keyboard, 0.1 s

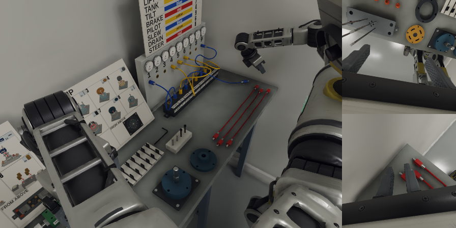R 420 625 1006, 60 78 16, 26 -1 -96, 22. L -167 418 233, 0 100 0, 57 0 82, 110. Base. Camera 735, -3 67 74, 100 4 0

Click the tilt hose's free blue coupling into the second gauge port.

R> a12 f9 w10 i1 e1
